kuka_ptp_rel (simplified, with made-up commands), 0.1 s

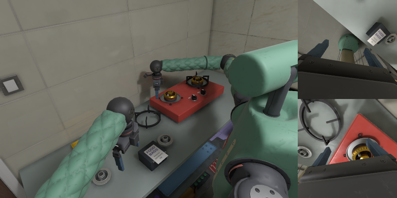R joints 73 80 -71 113 88 -93 14, 647 -537 170, 0 0 -100, 31 -95 0, 110. L joints 99 51 -78 138 108 -98 89, 485 145 319, 0 0 -100, 0 -100 0, 110. Torso joints 635. Base. Camera 193 521 863, 38 -75 -54, -91 -40 -7

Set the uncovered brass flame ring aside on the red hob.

R: PTP_REL {A1 -0.35, A2 2.19, A3 0.28, A4 0.52, A5 0.55, A6 0.37, A7 -1.54}
